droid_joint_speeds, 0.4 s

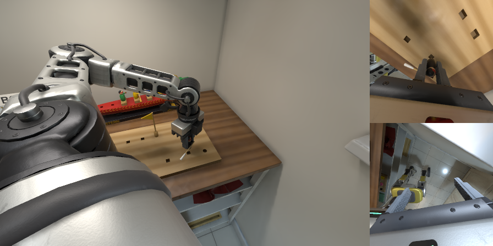R joints -8 134 49 115 -36 96 -145, 280 -210 404, 0 0 -100, 30 -95 0, 110. L joints 91 83 -106 127 -99 78 -34, 317 330 77, 0 -1 -100, 98 20 0, 23. Torso joints 480. Base. Head 52 42. Camera 92 66 481, 46 59 -66, 78 -62 0

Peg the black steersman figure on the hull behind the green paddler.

[0.00, 0.00, 0.00, 0.00, 0.00, 0.00, 0.00, 0.00, 0.33, 0.43, 0.44, 0.11, 0.45, 0.63, -0.33, 1.00, 0.000, 0.000, 0.000, 0.000, 0.00, 0.00]
